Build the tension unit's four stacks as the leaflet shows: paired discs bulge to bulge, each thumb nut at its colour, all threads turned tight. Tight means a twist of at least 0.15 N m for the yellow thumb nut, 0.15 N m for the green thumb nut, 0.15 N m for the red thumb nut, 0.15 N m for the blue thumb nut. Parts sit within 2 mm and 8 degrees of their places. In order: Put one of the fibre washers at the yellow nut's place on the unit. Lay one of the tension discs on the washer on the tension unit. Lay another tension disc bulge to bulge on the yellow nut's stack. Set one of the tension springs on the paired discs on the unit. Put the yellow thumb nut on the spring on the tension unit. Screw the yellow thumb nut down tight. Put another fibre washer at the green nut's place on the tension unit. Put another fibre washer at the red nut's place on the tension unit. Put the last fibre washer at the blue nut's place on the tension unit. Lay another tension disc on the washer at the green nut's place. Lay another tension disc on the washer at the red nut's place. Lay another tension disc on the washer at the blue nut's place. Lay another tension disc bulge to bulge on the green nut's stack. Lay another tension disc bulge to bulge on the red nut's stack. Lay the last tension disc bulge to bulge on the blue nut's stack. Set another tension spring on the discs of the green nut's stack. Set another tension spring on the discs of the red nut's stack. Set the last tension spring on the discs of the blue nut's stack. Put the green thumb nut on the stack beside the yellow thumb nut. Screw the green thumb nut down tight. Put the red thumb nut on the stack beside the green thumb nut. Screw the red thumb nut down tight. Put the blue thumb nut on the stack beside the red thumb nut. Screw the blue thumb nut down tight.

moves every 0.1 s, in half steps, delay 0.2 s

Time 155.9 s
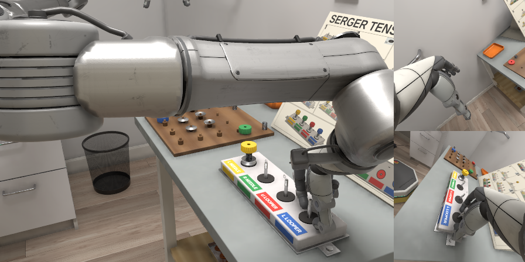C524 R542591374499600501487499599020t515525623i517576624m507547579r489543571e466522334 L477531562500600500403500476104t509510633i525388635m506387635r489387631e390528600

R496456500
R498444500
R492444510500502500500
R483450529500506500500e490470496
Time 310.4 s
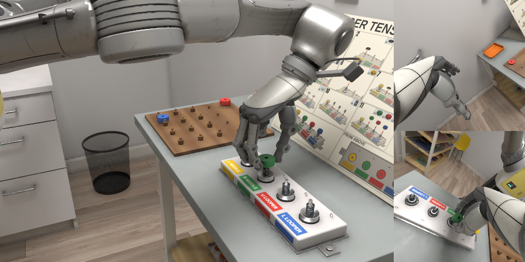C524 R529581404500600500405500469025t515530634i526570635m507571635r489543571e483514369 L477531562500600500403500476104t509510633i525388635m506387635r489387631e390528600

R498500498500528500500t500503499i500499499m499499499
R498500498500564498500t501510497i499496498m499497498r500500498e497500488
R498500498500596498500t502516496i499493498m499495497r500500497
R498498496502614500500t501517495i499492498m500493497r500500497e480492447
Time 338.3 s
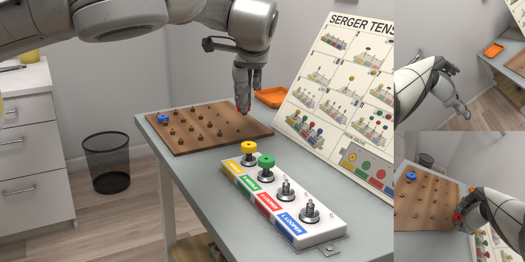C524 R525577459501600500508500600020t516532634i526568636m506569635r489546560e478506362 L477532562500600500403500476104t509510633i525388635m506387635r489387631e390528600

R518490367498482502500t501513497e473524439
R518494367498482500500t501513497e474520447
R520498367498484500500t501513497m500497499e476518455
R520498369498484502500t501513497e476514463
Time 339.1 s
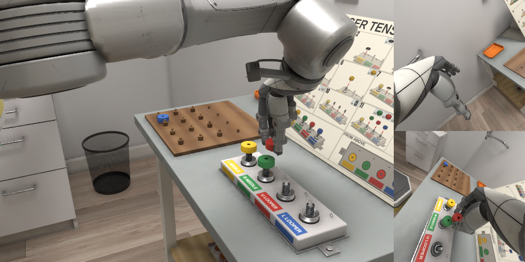C524 R533575406501600501486499599020t515532635i526568636m506569635r489546560e466513336 L477531562500600500403500476104t509510633i525388635m506387635r489387631e390528600

R506510446498494500500t501513496
R503514470498496502500t501513497
R499516488t500513497e508504510
R500512498t500513497
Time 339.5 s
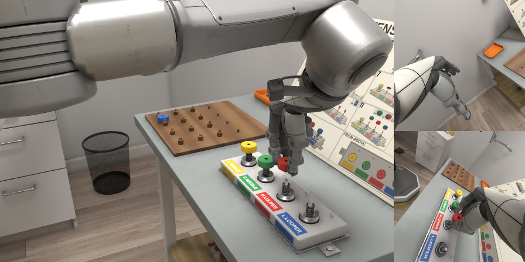C524 R535576390501600500479500598020t515532634i526568636m506569635r489546560e464515333 L477531562500600500403500476104t509510633i525388635m506387635r489387631e390528600

R498504502t500513496
Rt500513496
Rt500513496
Rt500513497i499490497
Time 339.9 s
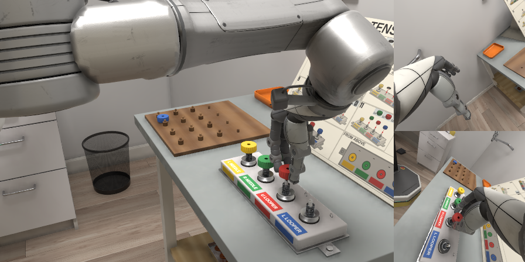C524 R536578389500600500478500598020t515532635i526568636m506569635r489546560e465516334 L477532562500600500403500476104t509510633i525388635m506387635r489387631e390528600

Rt500513497
Rt500513497
Rt500513497
Rt500513496
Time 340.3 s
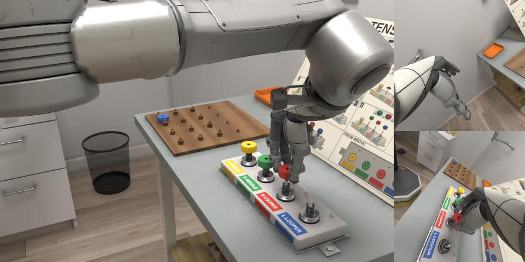C524 R536578389500600500478500598020t515532635i527568636m507569635r489546560e465516334 L477531562500600500403500476104t509510633i525388635m506387635r489387631e390528600

R498498502t500509498i498493498m500499500
Rt500509498
Rt500509498
Rt500510497
Rt500510497
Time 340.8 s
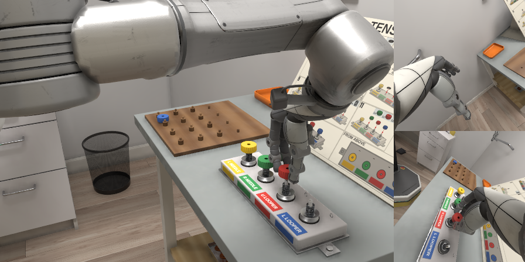C524 R536578389500600500478500598021t515531635i526568636m507569635r489546560e465516334 L477531562500600500403500476104t509510633i525388635m506387635r489387631e390528600

Rt500510498
Rt500510498
Rt500510498
Rt500510498
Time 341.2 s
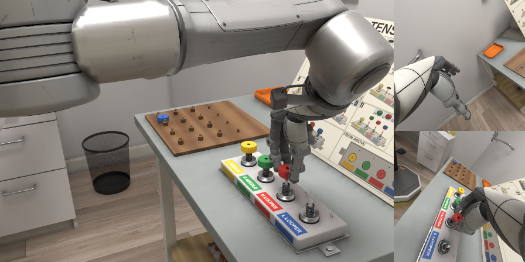C524 R536578389500600500478500598021t515531634i526568636m507569635r489546560e465516334 L477531562500600500403500476104t509510633i525388635m506387635r489387631e390528600

Rt500510498
Rt500510497
Rt500510497
R496500500t500510497
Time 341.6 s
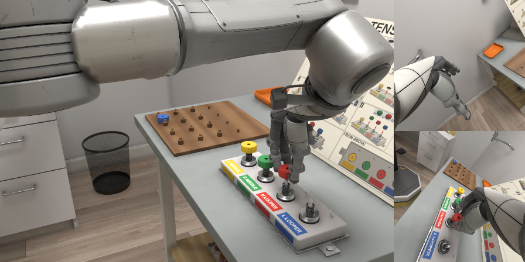C524 R536578389500600500478500598021t515531635i526568636m507569635r489546560e465516334 L477531562500600500403500476104t509510633i525388635m506387635r489387631e390528600

R496502500t500510498
R496504500t500510498
R496504500t500510498
R496506500t500510498
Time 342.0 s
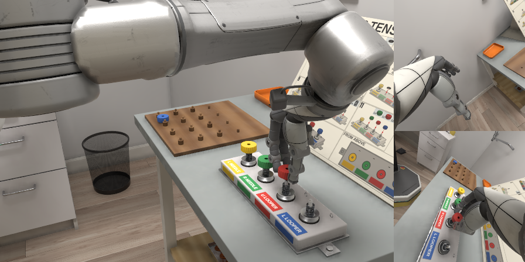C524 R535579389500600500478500598021t515532634i526568636m507569635r489546560e465516334 L477531562500600500403500476104t509510633i525388635m506387635r489387631e390528600

R498508500t500510498
R498506500t500510497
R498502500t500510497
Rt500510497
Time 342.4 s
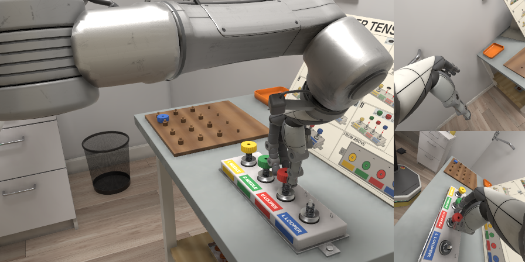C524 R535580389500600500478500598021t515532635i526568636m507569635r489546560e465517334 L477531562500600500403500476104t509510633i525388635m506387635r489387631e390528600

Rt500510498
Rt500510498
R498498500502504498500t500513497i498491498m500497499
R498498500502514498500t500514497
R498498500500542498500t500514496
R498498500500580500500t500514496i498491497e452472456
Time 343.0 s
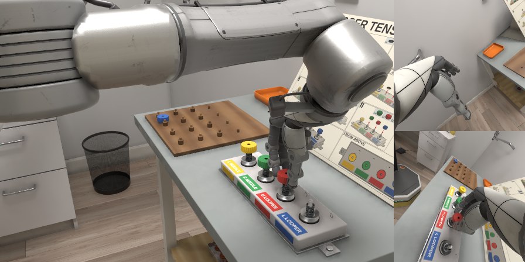C524 R535581389500600500479500598021t515531635i526568636m506569635r489546560e465517333 L477531562500600500403500476104t509510633i525388635m506387635r489387631e390528600

R498498498500600500500t500515496m500496499
R498498498500596498500t500516495i498489496m500496498e446456464
R498500498500588498500t500518495i498488496m500494498
R498498500502582498500t500518495
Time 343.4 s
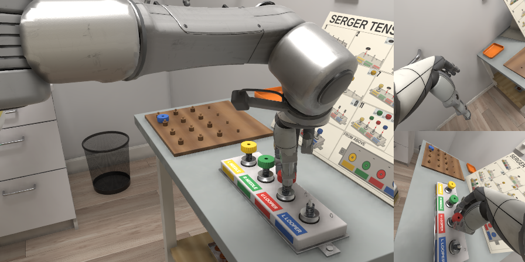C524 R535581389500600499526501597020t515532635i526568636m506569635r489546560e456512325 L477531562500600500403500476104t509510633i525388635m506387635r489387631e390528600

R498498500502578498500t500518495
R498498502500578498500t500518495e492492496
R496498502500586498500t500518495
R498498502500596498500t500518494e519502513
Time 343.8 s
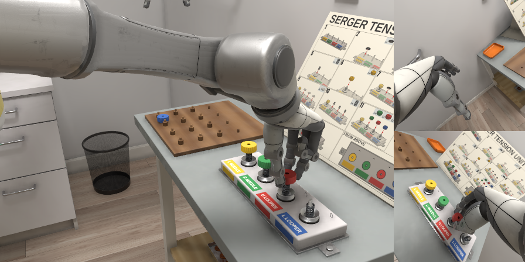C524 R535581389500600500571500571020t515532635i526568636m506569635r489546560e448506321 L477532562500600500403500476104t509510633i525388635m506387635r489387631e391528600

R498498502500604498500t500517494i497488496
R500498502500610498500t500517495
R500498502500616500500t500517495e567496565
R500498500498618500500t500517495
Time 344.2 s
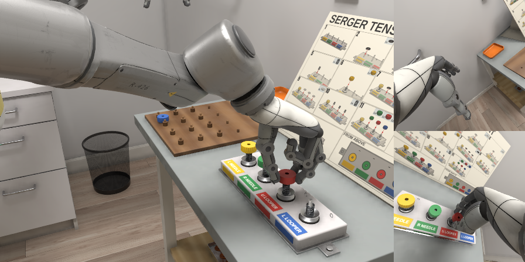C524 R535581389500600501600500507019t516533634i526568636m506569635r489546560e451506323 L477531562500600500403500476104t509510633i525388635m506387635r489387631e391528600

R500498500498620502500t500517495e578492595
R500498500498618502500t500518495
R500498500496618502500t500518495e569500601
R498498500496618502500t500518495
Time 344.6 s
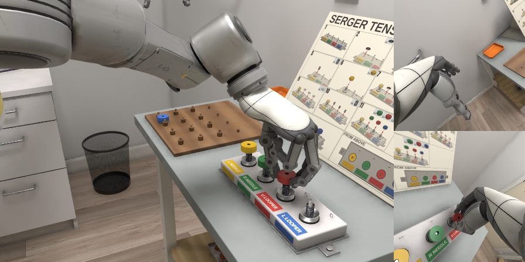C524 R535581389501600502573501432020t516532635i526568635m506569635r489546560e464505336 L477531562500600500403500476104t509510633i525388635m506387635r489387631e391528600

R498498500498610502500t500518495e548500590
R498498500498594504500t500518495e536482588
R498496502498566502500t499518495e523474575
R498496502498534502500t499518495
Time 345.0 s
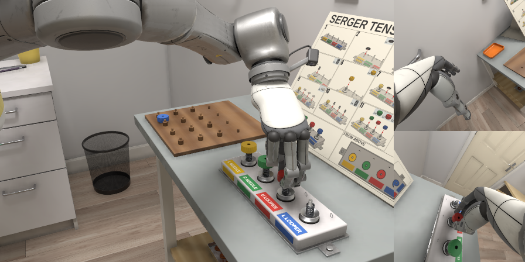C524 R536581389502600501501501400020t515532635i526567635m506568635r489546560e474505353 L477532562500600500403500476104t509510633i525388635m506387635r489387631e391528600

Rt499517495
Rt499517495i498487496
Rt499517495
R498498500500498500500t499510498i499493498m500497499
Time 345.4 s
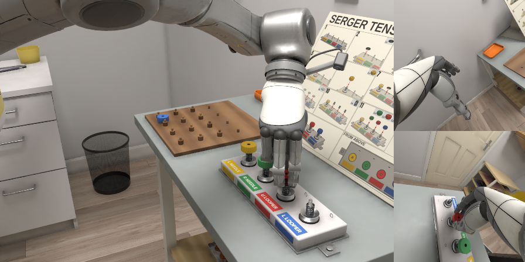C524 R536581389501600500471500404020t516533635i526568636m506569635r489546560e477501362 L477532562500600500403500476104t509510633i525388635m506387635r489387631e390528600

R498498500500496500500t500501500i499499500m500499500e500494508
R498498500500484500500t500499500i499500500m500501500e496482510
R498500500500468500500i500501500
R498500500500444500500t500499500m500501500e485486477
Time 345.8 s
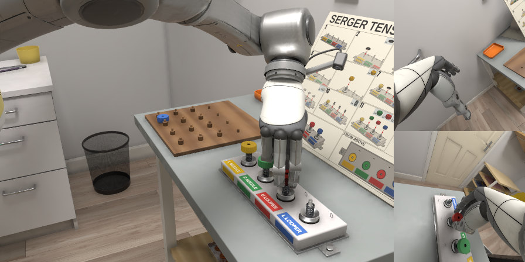C524 R535581389500600500473500404021t515532635i526569636m506569636r489546560e477501362 L477531562500600500403500476104t509510633i525388635m506387635r489387631e390528600

R498500498500414500500t500499500i500500499m500501500
R496498498500394500500t499496500i499504500m500505500
R496500498502384500500t499496499i499505499m501506499r500498505
R496500498502384500500i500503500m501504500r500497507
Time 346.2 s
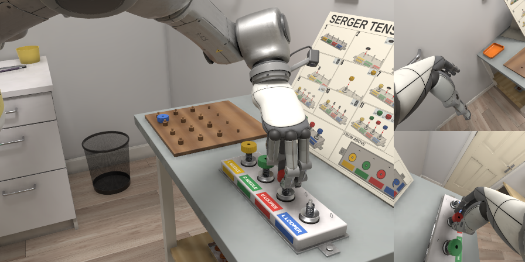C524 R535581389500600500520500402024t515530635i526570636m506572636r489546560e473497357 L477532562500600500403500476104t509510633i525388635m506387635r489387631e390528600

R496500496502382498500m501500500r500497507
R496498496502382498500m500498500r500499506e434516409
R496498496502384498500
R498498496502386498500
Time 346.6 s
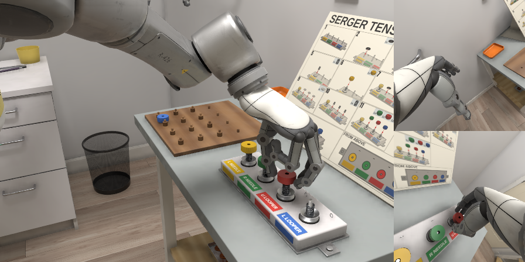C524 R535581390500600500586500449032t515527634i526574636m507576635r489543568e462499338 L477531562500600500403500476104t509510633i525388635m506387635r489387631e390528600

R498498496502390500500r500500501
R500498494502398500500e469494477
R502498496502412500500
R502496496502426500500
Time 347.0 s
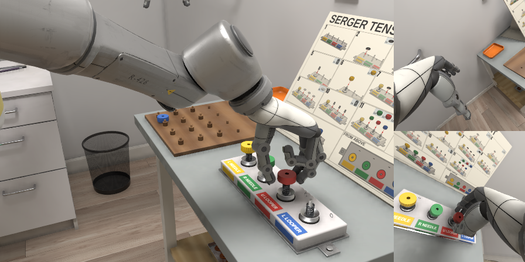C524 R534581390500600499597501526031t515527634i526574636m507575635r489543571e450501325 L477531562500600500403500476104t509510633i525388635m506387635r489387631e390528600

R502496498502432500500e512500509
R502496498502430500500e518530501
R500498498500426500500e528556499
R498498500500422500500
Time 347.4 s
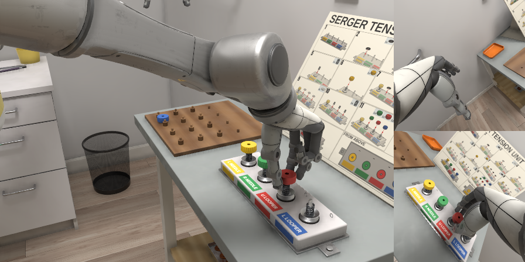C524 R535581389500600500570500571031t515527634i526574636m507574635r489543571e449499325 L477531562500600500403500476104t509510633i525388635m506387635r489387631e391528600

R496498500500410500500
R498498502500394502500
R498498500500384502500
R498500500498380502500
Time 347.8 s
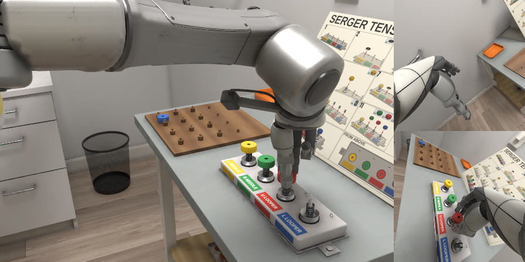C524 R535581389501600500519500598031t515527634i526574636m507574635r489543571e455509326 L477531562500600500403500476104t509510633i525388635m506387635r489387631e390528600

R498500500498380502500e585542604
R498500500496382502500e579528615
R498498500496382500500e569516615
R498498500496382500500
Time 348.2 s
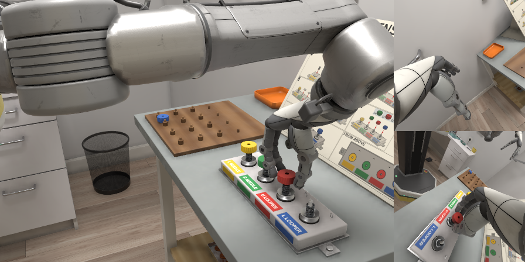C524 R536581389501600502440499580031t515527634i526574636m507574635r489543571e470518341 L478532562500600500403500476104t509510633i525388635m506387635r489387631e390528600

R498498500494382500500e540504592
R498498500494382500500e528480581
R498496498494412500500e512470556
R498496498494452500500
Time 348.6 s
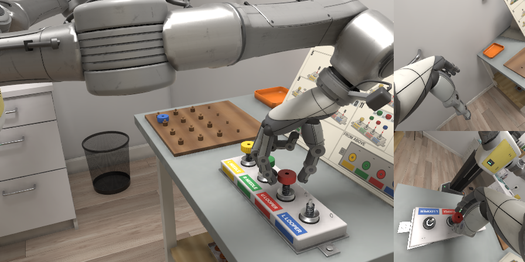C524 R536581389501600503400501510031t515527634i526574636m507574635r489543571e481520359 L478531562500600500403500476104t509510633i525388635m506387635r489387631e390528600

R498496496496482500500
hold
hold
hold
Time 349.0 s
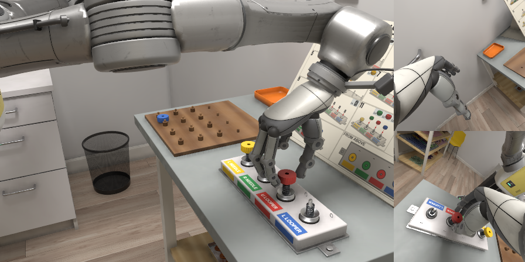C524 R535581389500600501403500477031t515527634i526574636m507574635r489543571e482516365 L477531562500600500403500476104t509510633i525388635m506387635r489387631e390528600

hold
hold
hold
R498500496
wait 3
